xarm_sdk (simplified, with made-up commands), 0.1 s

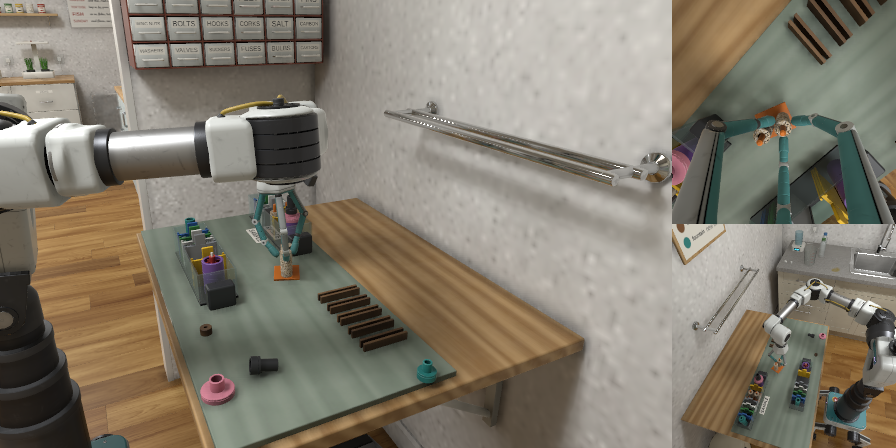R 532 -17 853, 6 -6 -100, -96 -26 -4, 28, tips 0 -22 199, 17 9 200, -17 9 199. Base. Camera 186 -972 1332, 41 83 -38, 90 -44 0
arm.set_servo_cartesian([532.4, -16.6, 853.3, -177.5, -4.4, -74.9])
arm.set_gripper_position(137)
arm.move_thumb(0.0, -22.1, 199.3)
arm.move_index(17.3, 9.2, 199.5)
arm.move_middle(-17.3, 9.4, 199.1)
base.move(0.0, 0.0, 0.0)

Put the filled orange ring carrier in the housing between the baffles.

arm.set_servo_cartesian([532.5, -16.5, 853.3, -177.5, -4.4, -74.9])
arm.set_gripper_position(168)
arm.move_thumb(0.0, -23.8, 199.3)
arm.move_index(21.3, 12.2, 199.5)
arm.move_middle(-20.4, 11.4, 199.0)
base.move(-0.1, 0.1, 0.0)
